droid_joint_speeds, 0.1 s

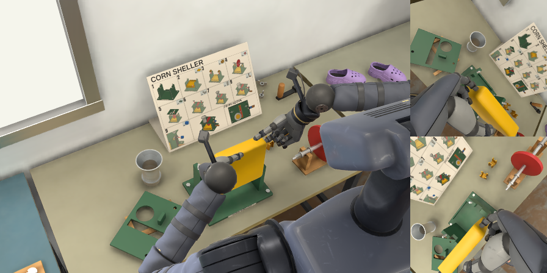R joints 80 44 -93 110 74 -58 147, 515 -49 1096, 4 84 -54, 35 -52 -78, 52, tips 15 1 125, 14 92 126, 6 43 74, -10 40 66, -21 39 60. L joints 21 31 -40 131 17 -88 148, 481 74 1090, 49 -75 -45, -39 -65 66, 51, tips 15 -2 125, 16 -92 125, 6 -44 74, -10 -40 66, -22 -39 60. Torso joints 860. Base. Camera -210 384 2071, 61 -22 -76, -33 -94 1

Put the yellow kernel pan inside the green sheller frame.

[-0.33, 0.10, -0.11, 0.15, -0.68, 0.29, 0.24, 0.62, 0.000, 0.000, 0.000, 0.000, 0.000, 0.000, 0.000, 0.000, 0.000, 0.000, 0.000, 0.000, 0.000, 0.000, 0.000, -0.44, 0.06, -0.20, -0.10, -0.68, 0.58, 0.04, 0.63, 0.000, 0.000, 0.000, 0.000, 0.000, 0.000, 0.000, 0.000, 0.000, 0.000, 0.000, 0.000, 0.000, 0.000, 0.000, 0.000, 0.000, 0.000, 0.00]
